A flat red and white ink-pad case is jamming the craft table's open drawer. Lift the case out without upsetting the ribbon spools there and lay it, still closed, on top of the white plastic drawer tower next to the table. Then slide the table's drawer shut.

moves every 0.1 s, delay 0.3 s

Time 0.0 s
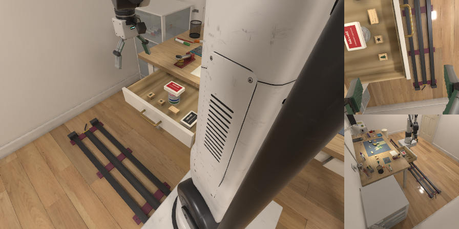C547 R461580396500600500434500425126e518487287

hold
R503502502
R508506504500500500493
R518512509
R528519513500500500486
R539526519
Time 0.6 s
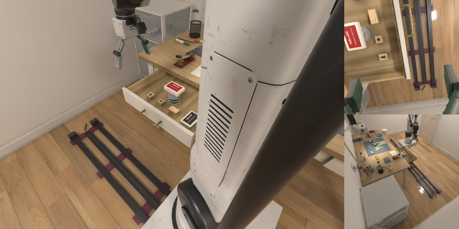C547 R462580397500600500434500425126e518487287

R547532522500500500493
R552536525
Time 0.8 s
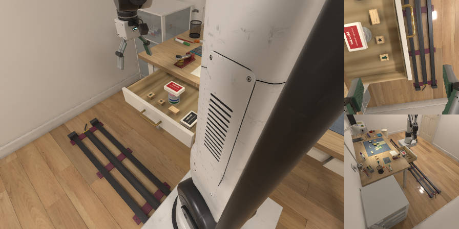C547 R465582398500600500434500425116e518487288

R554538526500500500491
R552542526
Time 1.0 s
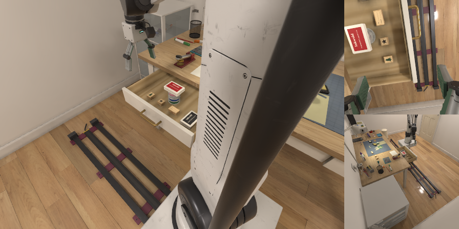C547 R471586401500600500434500424110e518488290

R550546524
R543548521
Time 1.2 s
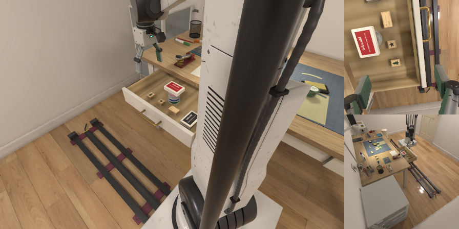C547 R479592405499600500434499425103e518488294

R536547517501500499493
R526541512
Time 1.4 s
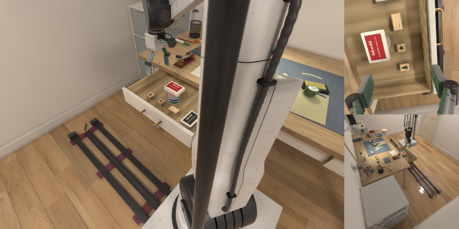C547 R488599410499600500434499425097e518489299

R518532508
R511521505
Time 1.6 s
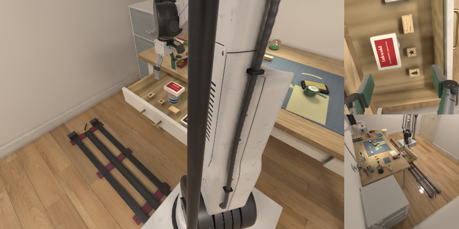C547 R495607413499600500434499425095e518490305

hold
hold
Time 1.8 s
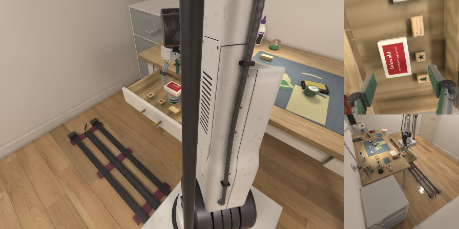C547 R499614415499600500434500424090e518492309

hold
hold
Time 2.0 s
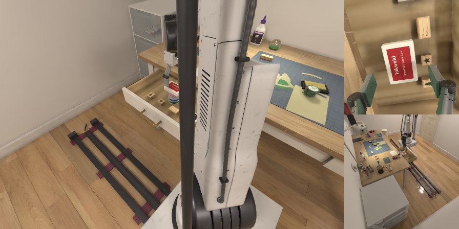C547 R501617416500600500434500424090e518492311

R500506499
R500513498500500500492
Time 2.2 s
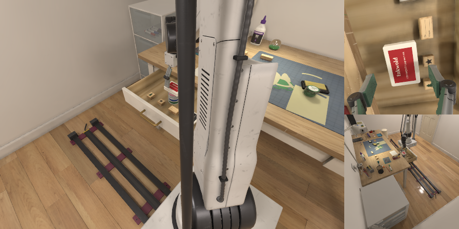C547 R501618416500600500434500424090e518492311

R501521497
R501525497500501500500
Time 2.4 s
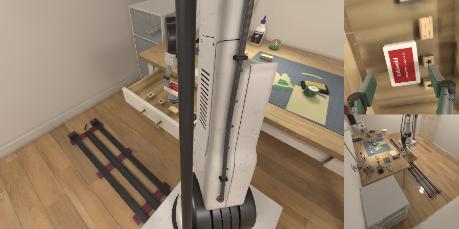C547 R501618416500600500434500424090e518492311

R501524497
R500520498
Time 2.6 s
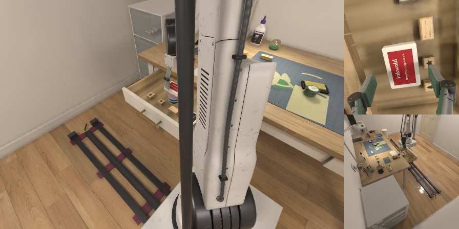C547 R501621416500600500434500424082e518493312

R500513499
hold
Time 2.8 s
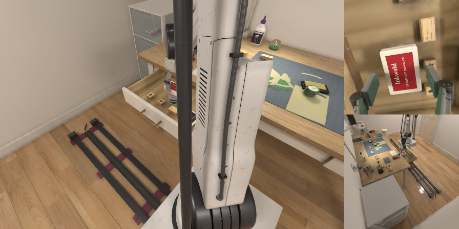C547 R502626415500600501434500425082e518494315

R500502500
R500500500499500500477
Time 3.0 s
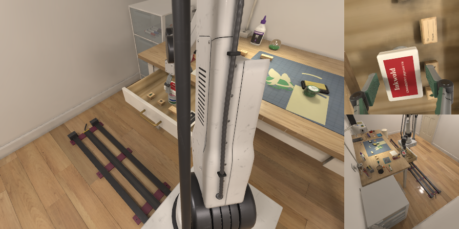C547 R502628415500600501434500425082e517494316

hold
hold
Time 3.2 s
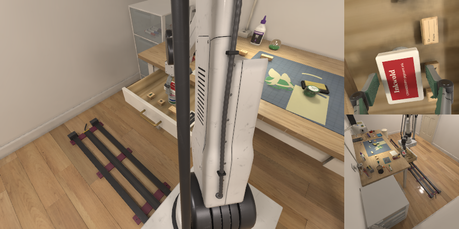C547 R502629415500600500434500425082e517494317

hold
hold
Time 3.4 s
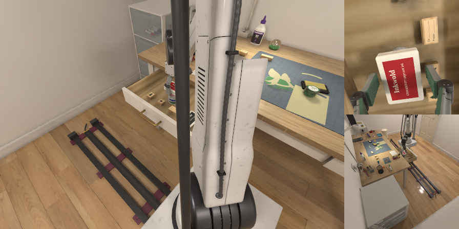C547 R502629415500600500434500425075e517495317

hold
hold
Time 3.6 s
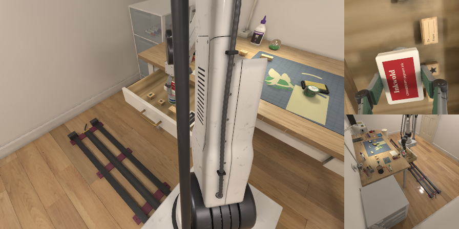C547 R502629415500600500434500425063e517495317

hold
R500494500
R500488500
R500478500
R500470500
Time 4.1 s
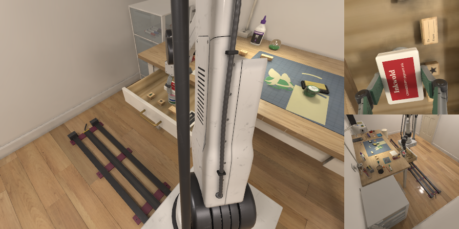C547 R502629415500600500434500425063e517495317

R500463500
R500461500
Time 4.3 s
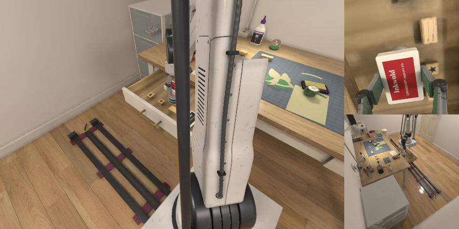C547 R502626415500600500434500425063e518494315

R500466500
R500474500
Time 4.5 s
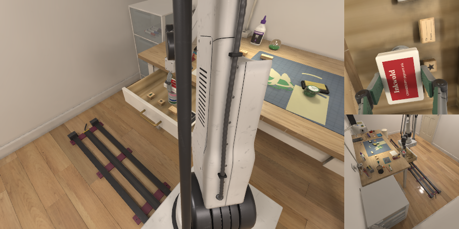C547 R502621415500600499434500425063e518492311

R500485500
hold
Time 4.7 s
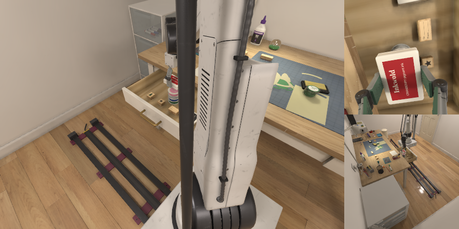C547 R502615415500600500434500425063e519491308

hold
hold
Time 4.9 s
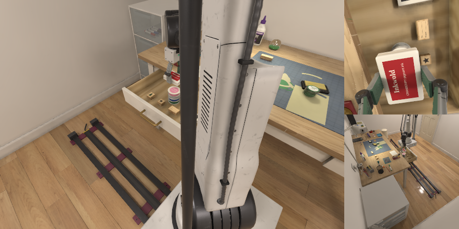C547 R502611415500600500434500425063e519491306

hold
R500498500
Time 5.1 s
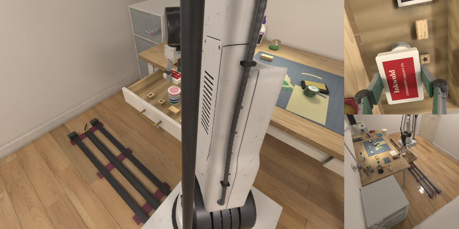C547 R502610415500600500434500425063e519491305

R500494500e500494499
R500488500e500487499
R500480500e500479500
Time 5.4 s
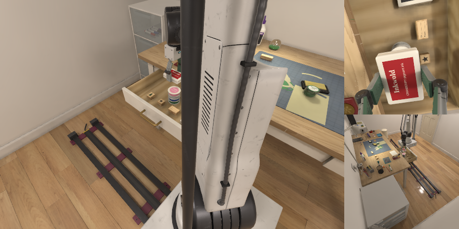C547 R502610415500600500434500425063e519491305

R500474500e500474499
R500467500e501471497
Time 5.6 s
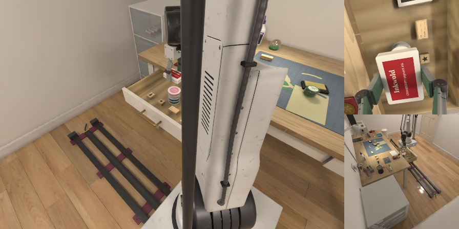C547 R502610415500600500434500425063e519491305

R500465500e501470496
R500467500e501470497
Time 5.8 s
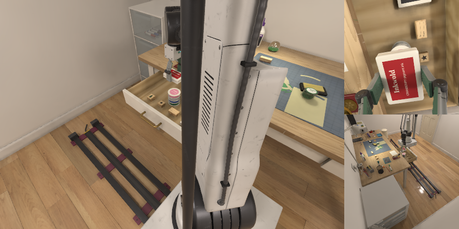C547 R502610415500600500434500425063e519491305

R500470500e500471498
R500471500e500471499
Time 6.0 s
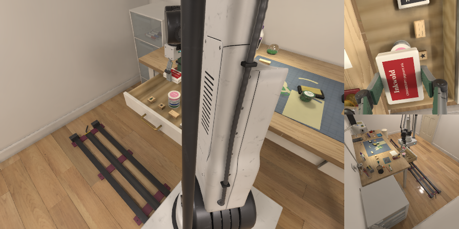C547 R502609415500600500434500425063e519490305

R500471500e500471499
R500471500e500471499
